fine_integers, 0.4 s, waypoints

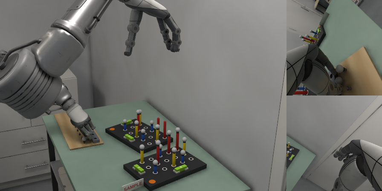R 536 -427 565, 0 0 -100, 100 0 0, 104, tips 9 -10 133, 25 112 135, 7 113 135, -11 113 131. L 518 191 32, 40 10 -91, -26 96 -1, 14, tips 15 -28 134, 16 -70 134, 7 -47 80, -11 -43 71. Base. Camera 148 -1282 792, 37 86 -36, 92 -40 0
53596,-42735,56473,-22199,-22212,-12,10370,876,-996,13307,2489,11224,13492,652,11267,13535,-1138,11307,13135,51804,19080,3230,-3629,26942,672,1404,1488,-2829,13429,1627,-7013,13445,689,-4693,8014,-1067,-4350,7098,0,0,0

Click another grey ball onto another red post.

53944,-42645,56357,-22193,-22206,16,10370,877,-993,13308,2491,11222,13493,655,11266,13535,-1140,11305,13136,52031,19409,2465,-3664,26999,804,1561,1434,-2836,13424,1637,-7434,13596,681,-4723,7952,-1070,-4399,7062,0,1,5
